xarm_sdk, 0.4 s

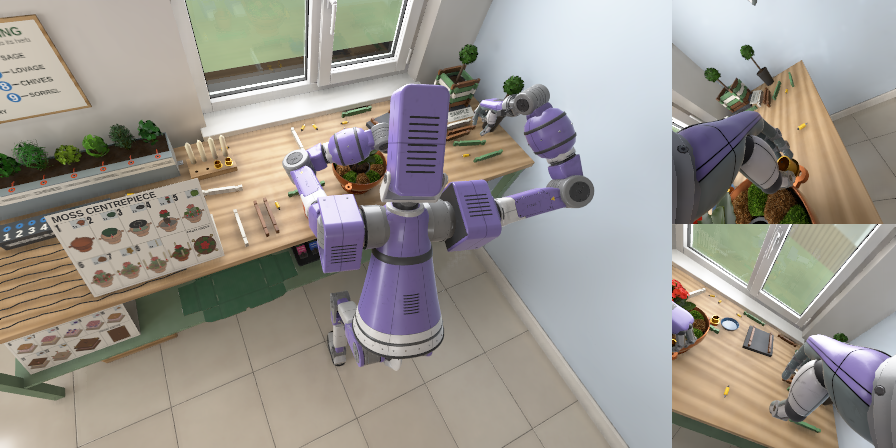R 423 -371 1156, 1 0 -100, 99 14 1, 22, tips 15 21 124, 15 73 125, 6 43 74, -10 40 66. L 434 -110 966, 0 0 -100, -50 86 0, 17, tips 14 -29 124, 24 -60 125, 6 -63 125, -10 -43 56. Base. Camera -399 343 1947, 51 -16 -84, -16 -98 9
right.set_servo_cartesian([422.9, -371.4, 1156.2, 179.6, 0.2, 98.3])
right.set_gripper_position(197)
right.move_thumb(15.0, 20.8, 124.3)
right.move_index(14.9, 72.7, 125.2)
right.move_middle(6.0, 43.4, 73.9)
right.move_ring(-9.7, 40.0, 65.6)
left.set_servo_cartesian([434.3, -110.3, 965.8, 179.9, -0.1, -149.7])
left.set_gripper_position(151)
left.move_thumb(13.7, -29.2, 124.0)
left.move_index(24.0, -59.9, 125.1)
left.move_middle(5.7, -62.6, 125.1)
left.move_ring(-10.0, -43.0, 55.5)
base.move(0.0, 0.0, 0.0)

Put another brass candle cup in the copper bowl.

right.set_gripper_position(193)
right.move_thumb(15.5, 21.2, 124.3)
right.move_index(14.6, 72.4, 125.1)
right.move_middle(6.0, 43.5, 74.1)
right.move_ring(-9.7, 40.4, 64.9)
left.set_servo_cartesian([433.6, -112.6, 957.7, 179.9, -0.1, -149.7])
left.set_gripper_position(23)
left.move_thumb(15.6, -41.0, 120.9)
left.move_index(22.5, -53.1, 122.8)
left.move_middle(6.3, -58.3, 123.1)
left.move_ring(-9.9, -42.8, 55.8)
base.move(0.2, 0.0, 0.0)
